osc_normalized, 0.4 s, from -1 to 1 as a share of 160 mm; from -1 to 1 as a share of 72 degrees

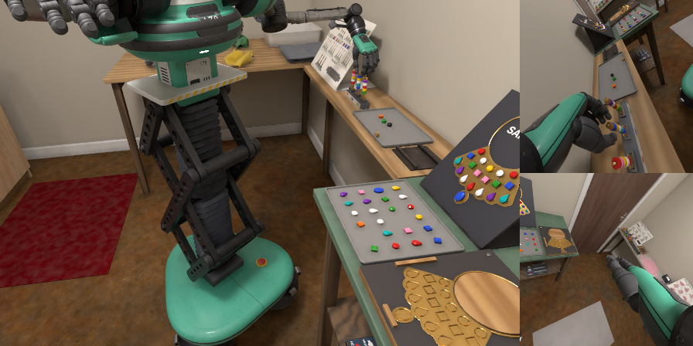R 342 -377 1263, 0 0 -100, 100 0 0, 30, tips 55 104 74, 27 143 97, 5 153 102, -18 145 97, -40 123 85. L 108 690 919, 0 1 -100, -93 36 0, 26, tips 15 -26 125, 21 -67 126, 4 -67 125, -13 -67 122, -28 -69 109. Base. Camera 799 -507 1334, -62 57 -55, 70 72 -4

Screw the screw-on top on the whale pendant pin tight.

[0.000, 0.000, 0.000, 0.000, 0.000, 0.000, 0.39, 0.000, 0.000, 0.000, 0.000, 0.000, 0.000, 0.000, 0.000, 0.000, 0.000, 0.000, 0.000, 0.000, 0.000, 0.000, -0.001, -0.001, -0.002, -0.002, -0.001, 0.363, 0.48, 0.000, 0.000, 0.000, 0.000, 0.000, 0.000, 0.000, 0.000, 0.000, 0.000, 0.000, 0.000, 0.000, 0.000, 0.000, 0.000, 0.000, 0.000]
